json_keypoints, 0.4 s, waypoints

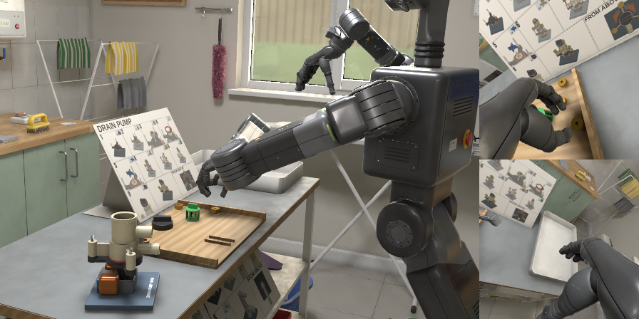R 393 -192 369, 0 0 -100, 100 0 0, 96, tips 15 -12 123, 21 106 124, 4 106 125, -13 107 122, -28 104 102. L 532 99 73, 0 1 -100, -86 -50 0, 28, tips 15 -25 125, 23 -68 125, 7 -69 125, -10 -41 66, -21 -39 60. Base. Camera -451 1282 539, 59 -77 -23, -79 -61 4
{"right": {"points": [393.4, -192.1, 489.0, 335.1, -192.0, 369.1, 451.1, -192.1, 368.8], "thumb": [14.9, -12.0, 123.1], "index": [21.1, 105.6, 124.2], "middle": [3.9, 106.3, 125.3], "ring": [-12.5, 106.7, 121.6], "little": [-28.1, 104.4, 102.2]}, "left": {"points": [532.2, 98.6, 192.9, 510.8, 87.3, 72.9, 552.5, 111.6, 72.9], "thumb": [15.0, -25.2, 124.6], "index": [23.4, -68.1, 125.1], "middle": [6.7, -68.8, 125.0], "ring": [-9.7, -40.7, 66.1], "little": [-21.3, -38.9, 59.8]}, "base": [0.0, 0.0, 0.000]}

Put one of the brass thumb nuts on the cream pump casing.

{"right": {"points": [393.3, -192.0, 489.1, 335.1, -192.0, 369.2, 451.1, -192.1, 369.0]}, "left": {"points": [531.9, 93.7, 144.5, 510.7, 82.1, 24.5, 552.6, 106.5, 24.6], "thumb": [14.9, -24.8, 124.6], "index": [23.6, -68.0, 125.4], "middle": [6.6, -68.4, 125.2], "ring": [-9.8, -40.8, 65.6], "little": [-21.5, -38.9, 59.3]}, "base": [0.0, -0.1, 0.000]}
